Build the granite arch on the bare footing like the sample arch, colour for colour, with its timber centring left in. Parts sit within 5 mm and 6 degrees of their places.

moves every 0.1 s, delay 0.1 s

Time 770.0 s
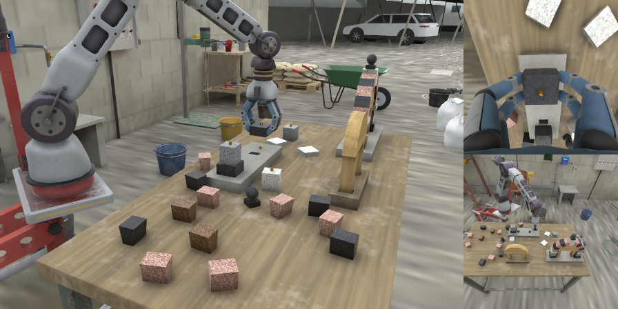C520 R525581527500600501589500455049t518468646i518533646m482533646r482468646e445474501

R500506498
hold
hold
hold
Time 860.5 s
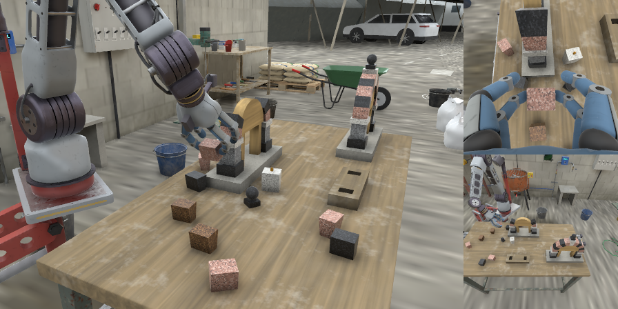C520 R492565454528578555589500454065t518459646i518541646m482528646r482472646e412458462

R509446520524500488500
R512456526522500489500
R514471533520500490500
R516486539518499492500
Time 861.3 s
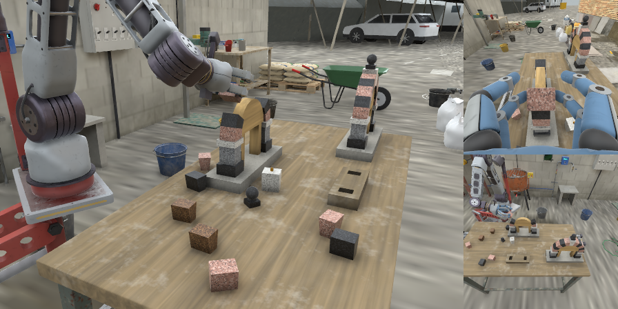C520 R502539479542532585590500456065t518459646i518541646m482528646r482472646e414459463

R503512506501500499500
R501508502
R500504500
R499501500
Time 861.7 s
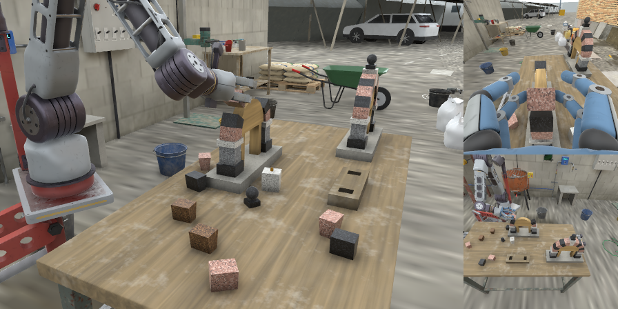C520 R504544483543529586590500455065t518459646i518541646m482528646r482472646e418460463

hold
hold
hold
R501503501498500500500
R501507502497500500500
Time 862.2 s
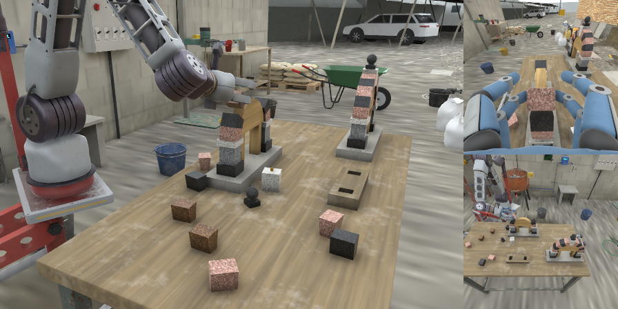C520 R504545483543529586589500455065t518459646i518541646m482528646r482472646e418460463

R500510502496500500500
R500511501497500500500
R500510501
R501509501
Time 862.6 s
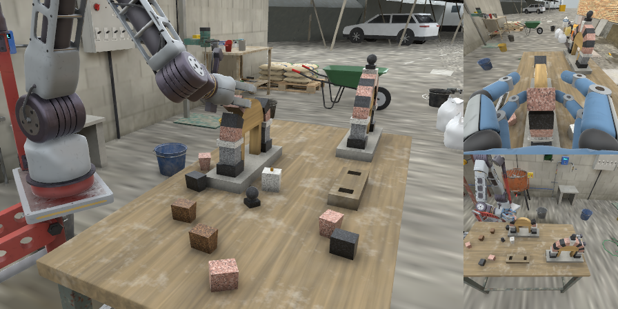C520 R504548483543532584590498455065t518459646i518541646m482528646r482472646e419460463

R500507500
R500505500
R500503500
R500502500
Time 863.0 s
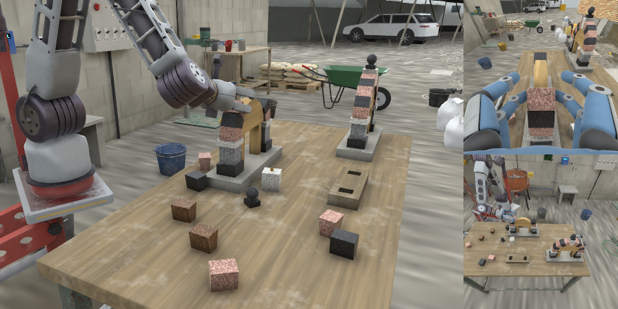C520 R504551484543533584590498455065t518459646i518541646m482528646r482472646e421461462

R500502500
hold
hold
hold
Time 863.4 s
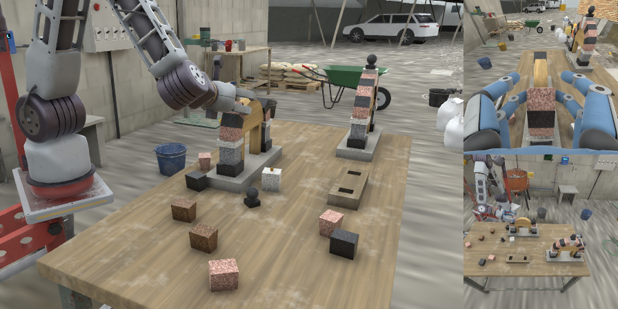C520 R504552484543532584589498455065t518459646i518541646m482528646r482472646e421462462

Rm500514500r500486500
Rm500515500r500485500
R500500500m500516501r500484501
Rm500512500r500488500
Rm500503500r500497500
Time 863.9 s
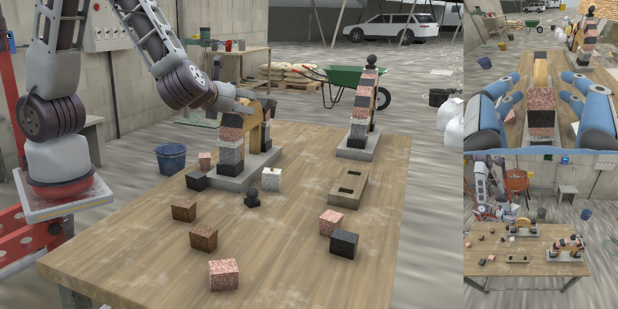C520 R504552484543533584589498455065t518459646i518541646m482542646r482458646e421462462

Rm500498500r500501500
Rr500503500
Rm500497500
Rm500498500
hold
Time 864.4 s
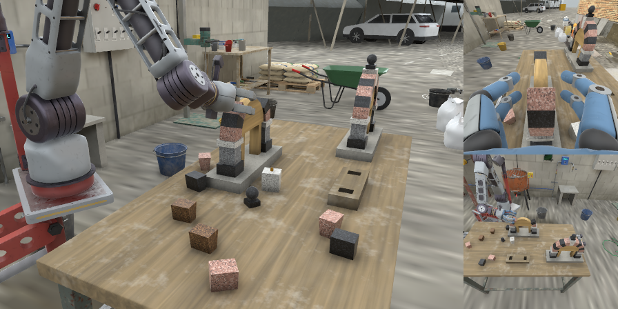C520 R504552484543533584590498455065t518459646i518541646m482542646r482458646e421462462

hold
R499497498m500499500r500502500
R497492495
R495484489
R494478484
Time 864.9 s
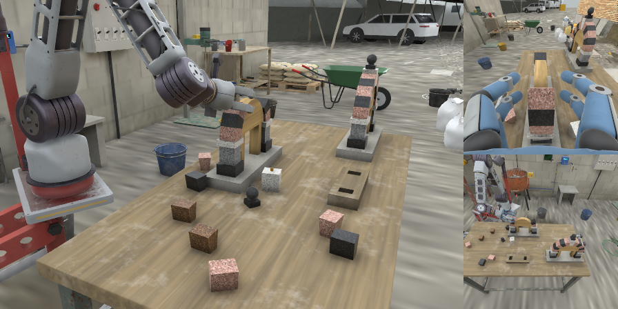C520 R503550482543533584589498455065t518459646i518541646m482541646r482459646e420461462

R501478478498499499500
R510483472495499498500
R525491463487497496500
R534495456479495493500
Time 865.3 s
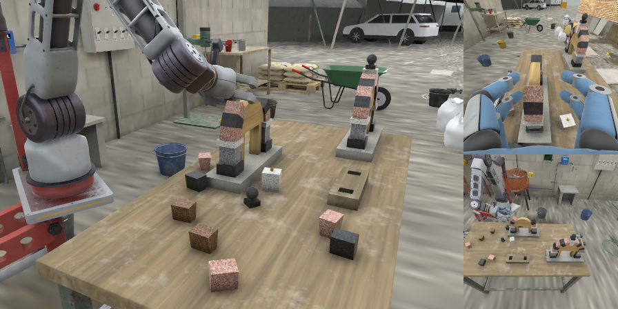C520 R505542473543536583590494456065t518459646i518541646m482541646r482460646e416460461

R539498455471491490500
R537499457466488488500
R537502460464486489500
R536507461463484490500
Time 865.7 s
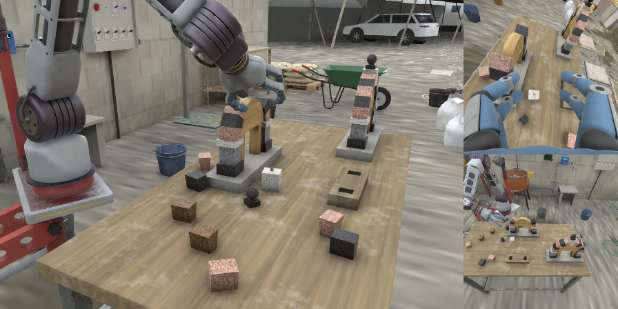C520 R520542454539562568592467477065t518459646i518541646m482541646r482460646e422463458

R534515463464482492500
R532523466464480494500
R529531469465479497500
R526535473465478499500
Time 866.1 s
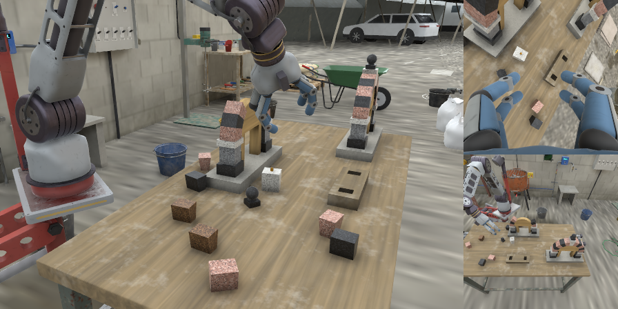C520 R533549439532586540588458521065t518459646i518541646m482541646r482460646e432467456

R524540476466477501500
R522543478467476503500
R522548479470477505500
R520551480474480506500
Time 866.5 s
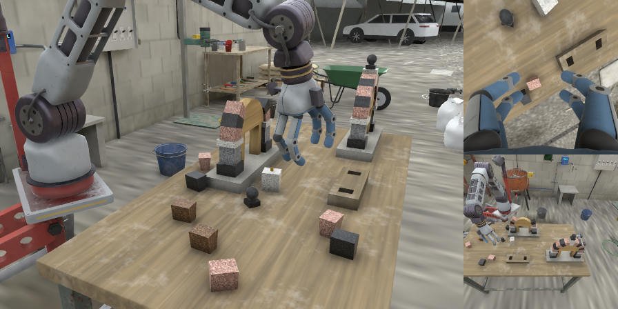C520 R542565428522597506575479562065t518459646i518541646m482541646r482460646e443474457

R517549483482486505500
R512542487489492503500
R507530492495496501500
R503519497
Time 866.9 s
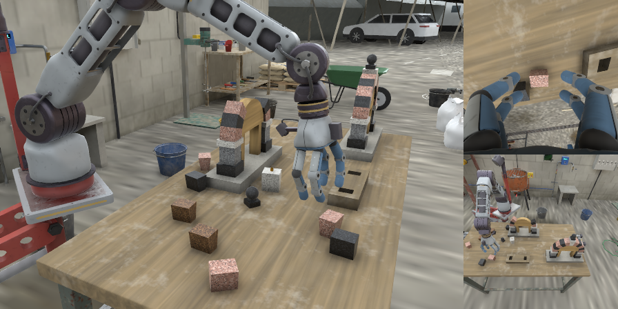C520 R548583420516598488564499577065t518459646i518541646m482541646r482460646e455484457

R500509499499500500500
hold
hold
hold
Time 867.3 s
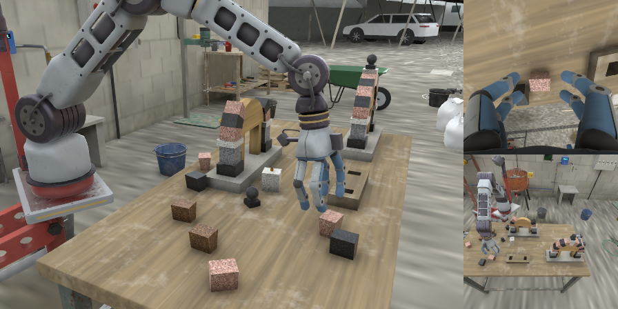C520 R549587420516598487563500577065t518459646i518541646m482541646r482460646e457486457

R500507499
R500514498500499500500
R501520498
R501520498
R501521498
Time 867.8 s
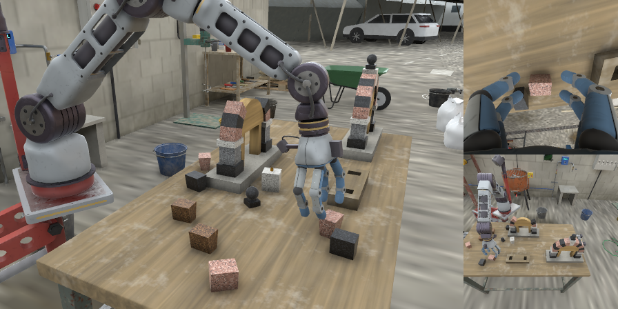C520 R549591419516598487562500578065t518459646i518541646m482541646r482460646e459488456

R501518498
R501513499
R500509500
R500504500
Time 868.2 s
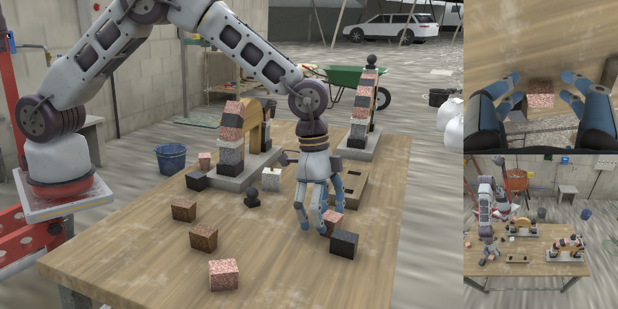C520 R549599419516598487563500578065t518459646i518541646m482541646r482460646e461491455

hold
hold
hold
Rm500488501r500512501
Rm500486500r500513500
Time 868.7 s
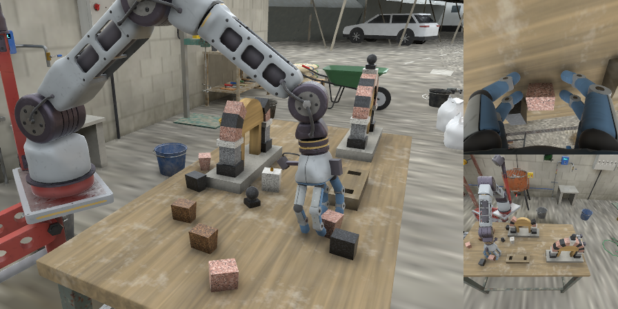C520 R549600419516598487563500578065t518459646i518541646m482541646r482460646e462491455

Rm500482497r500518497
Rm500483496r500517496
Rm500483495r500517495
Rm500483495r500517495
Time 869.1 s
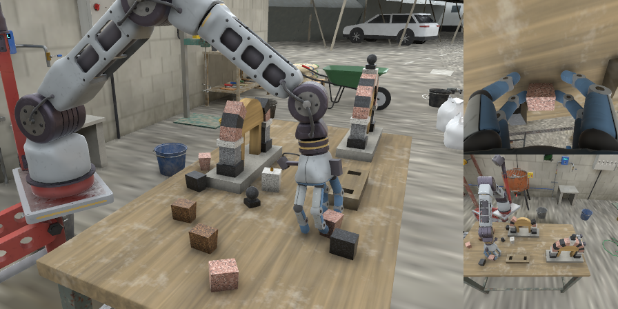C520 R549600419516598487563500578065t518459646i518541646m482528646r482472646e462491455

hold
hold
hold
R500495500
R500490501
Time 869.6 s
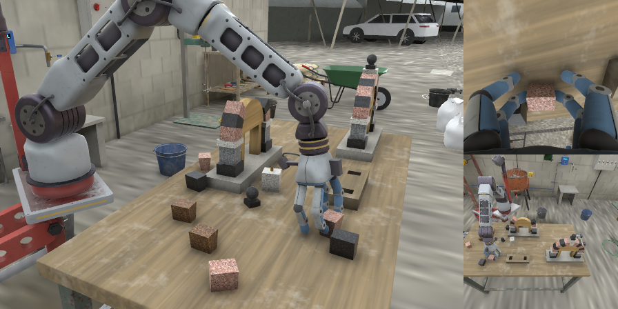C520 R549600419516598487563500578065t518459646i518541646m482528646r482472646e462491455

R499478505
R497467510500498500500
R495452518498495501500
R494444524496491504500
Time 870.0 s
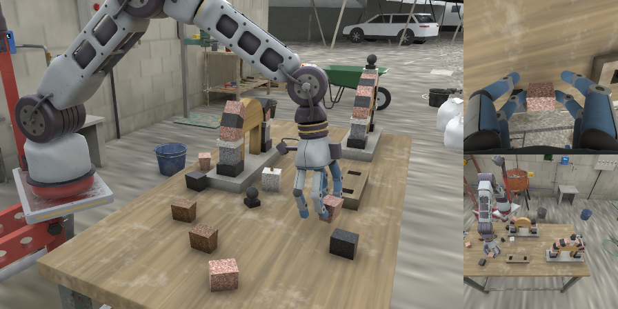C520 R549590421517598487561500579065t518459646i518541646m482528646r482472646e459488456

R493441529494485507500
R492443529492480509500
R492444531491475512500
R492446533490473514500
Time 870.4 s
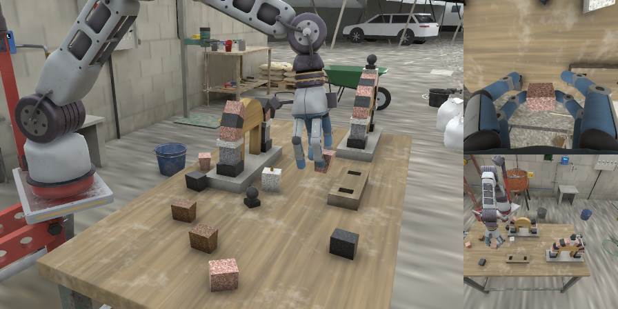C520 R545566433511598481542513590065t518459646i518541646m482528646r482472646e452478465

R492449536491471515500
R491452539491471516500
R490456542492471517500
R488462547493472518500
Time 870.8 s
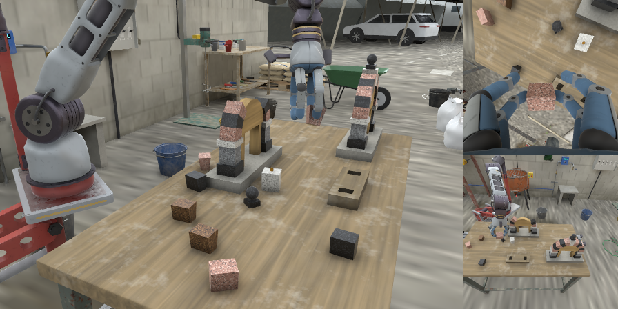C520 R541546447500595470499530595065t518459646i518541646m482528646r482472646e448475474

R486470551494473519500
R485478555495473520500
R485487558496473520500
R485494560497473521500
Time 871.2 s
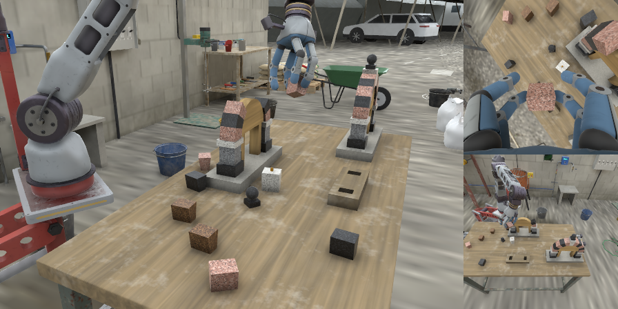C520 R535535468489591460455531584065t518459646i518541646m482528646r482472646e448474485

R484500561497474521500
R484504561498475521500
R483507561499478520500
R483511561499482518500
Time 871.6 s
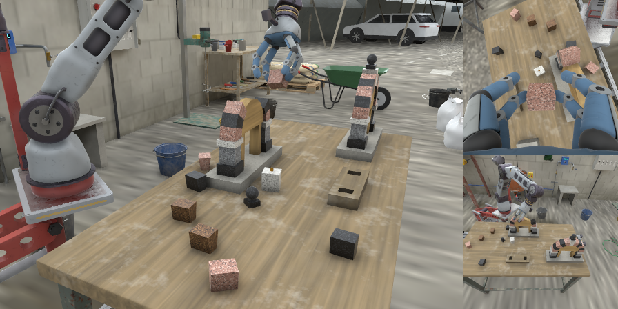C520 R529535492479585451422516560065t518459646i518541646m482528646r482472646e450477497

R483514557500487514500
R485517550500491510500
R489518535
R493516521500498502500
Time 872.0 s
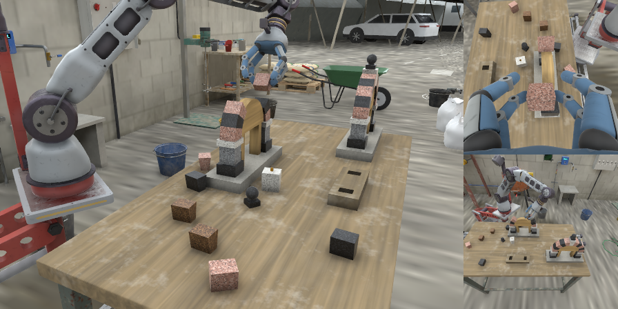C520 R522541514473580446411501545065t518459646i518541646m482528646r482472646e452482510

R497512509
R499508504
R500504501
hold
